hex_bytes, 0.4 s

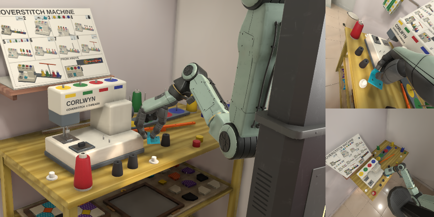R -11 510 1256, -7 100 5, -100 -7 -1, 8, tips 20 51 147, 30 77 149, 8 78 149, -14 51 67. Base. Camera 615, 2 31 95, 100 -6 0

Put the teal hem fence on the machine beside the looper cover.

9A4A667377C282C479FFF800800800800800800800800800800800800800800800
